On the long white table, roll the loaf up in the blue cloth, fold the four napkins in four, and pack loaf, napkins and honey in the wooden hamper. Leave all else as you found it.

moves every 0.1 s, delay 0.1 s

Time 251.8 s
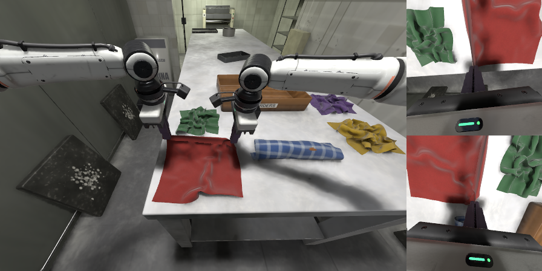C546 R531600342500599517499483599002e598527297 L470594341499599517502517401002e406521291 E500545

R501513516e493503504 L500513515
R500511514 L499512514
R500508508 L499508508
L500502503
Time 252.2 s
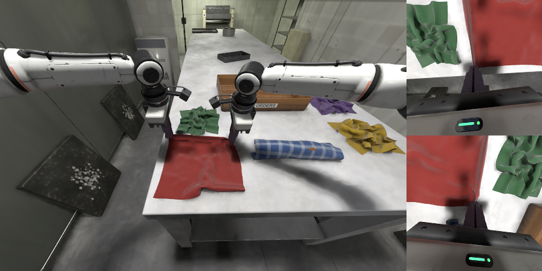C546 R531606348500599517499483599002e595530298 L470600347499599516502516401002e409524294 E500545

hold
hold
hold
R500493503 L500496502
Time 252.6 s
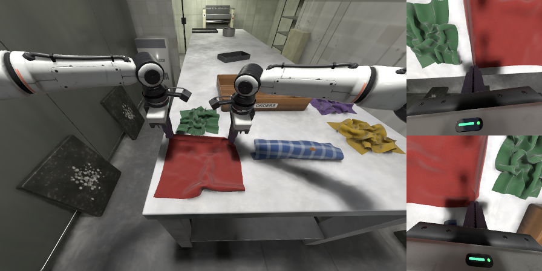C546 R531606349500598518499482598002e595530299 L470600348499599517502517401002e409525294 E500545

R500487505 L500493504
R500485505 L500492504
R500485505 L500492504
R500485505 L501492504501501500500
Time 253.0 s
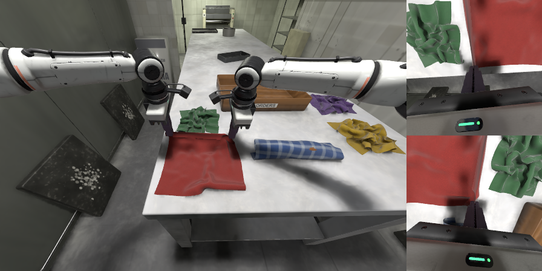C546 R531602351500598517499483598002e594529299 L470598349499599517502517401002e410524294 E500545

R500485505500499500500 L501492505
R500485505 L500492505
R500485505 L500492504
R500485504 L500490503
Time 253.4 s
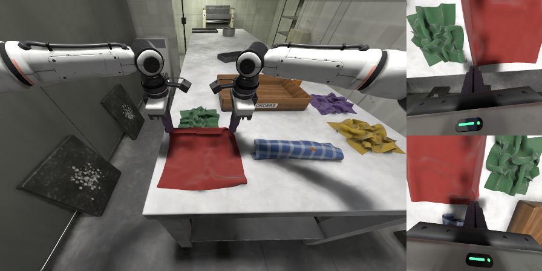C546 R531595353499598517498483598002e593526299 L470594351500598518501518402002e410523294 E500545

R500485503 L500488503
R500485502 L500488503
R500484502 L500488502
R499484503 L500488502
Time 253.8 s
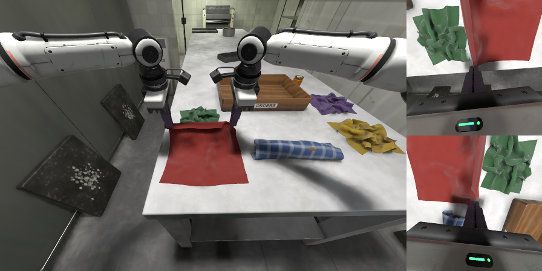C546 R531589354499598517498483598002e592524298 L470590353500598518501518402002e411521294 E500545

R500485502e496490499 L500488502e503492499
R500485502 L500488502
R500486502 L500489502
R500491502 L500493502
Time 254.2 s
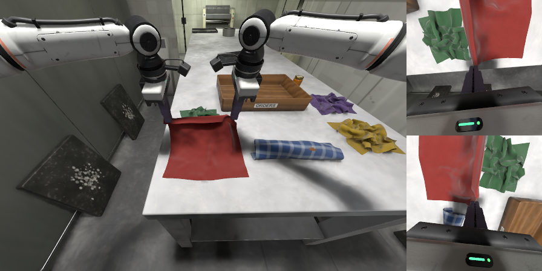C546 R531582355499598517498483598002e591520298 L470584353500598518501518402002e412518294 E500545

L500498501
hold
hold
hold
R501506500 L500506500
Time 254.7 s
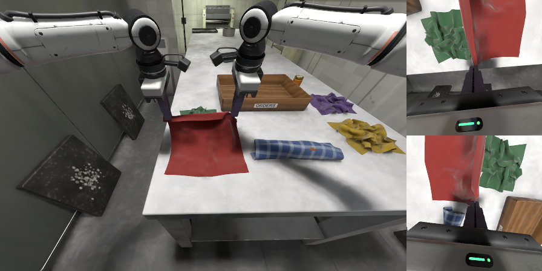C546 R531580356499598517498483598002e590519298 L470583354500598518501518402002e413518294 E500545

R502513500 L501513500
R502516500 L502516500
R502514499500501500500 L502514499
R502512495 L502511496499500500500
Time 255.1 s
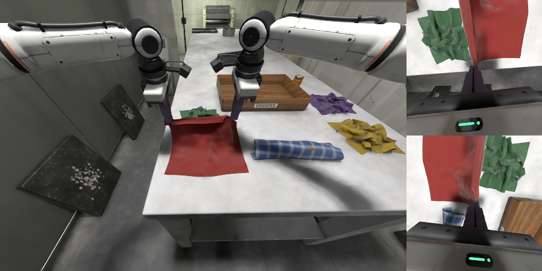C546 R531584355500598517498483598002e591522298 L471587354500598518502518402002e413520294 E500545

R502509491 L501509493
R503506489499500500500 L502507490499500500500
R503505487498500500500 L502505488499500500500
R502505485 L502504487498500500500
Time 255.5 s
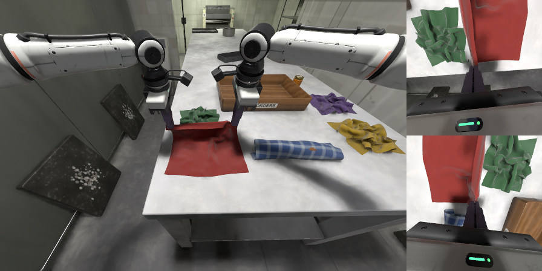C546 R532588352500599517498483599002e594523297 L472591351500599516502516401002e412522295 E500545

R502505485498500499500 L502504487e498497498
R502505486e504497497 L502505487498500500500
R502505486498500500500 L502505488
R501506486498500500500 L501506487498500500500
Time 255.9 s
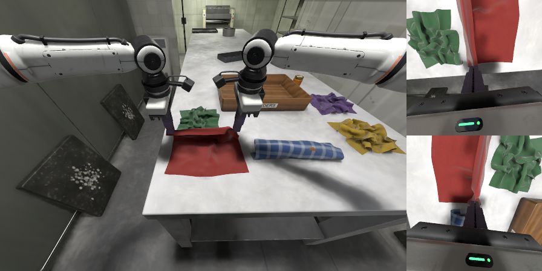C546 R533590346501599515498485599002e597523296 L473593345500599514502514401002e411521294 E500545

R501508486497500500500 L501506488497500500500
R502509487497500500500 L501506488497500500500
R502508487 L502507487497500500500
R501508487498500500500 L502507487
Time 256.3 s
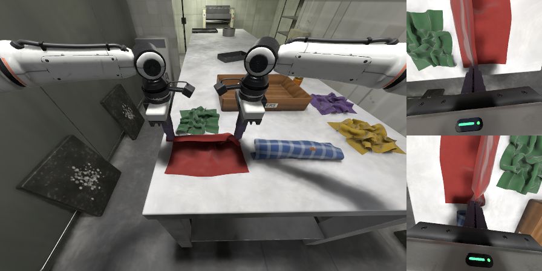C546 R534594340500599511498489599002e599524295 L473596340500599511502511401002e409522293 E500545

R501508487497500500500 L501506488498500500500
R501509487497500500500 L501507489497500500500
R501510488497500500500 L501508489496500500500
R501510488497500500500 L501509489497500500500
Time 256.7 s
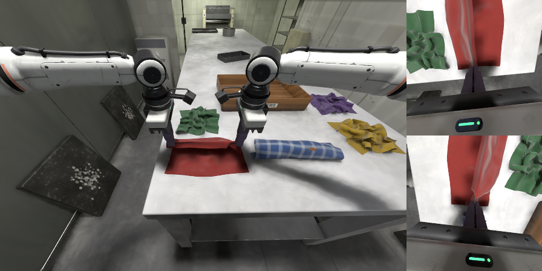C546 R535597334500600508498492600002e601526295 L474599335500600507502507400002e409523293 E500545

R501510489497500500500 L501510489497500500500
R501511489497500500500 L501510490497500500500
R501512489497500500500 L501510490497500500500e499501500
R501512490497500500500 L500510490
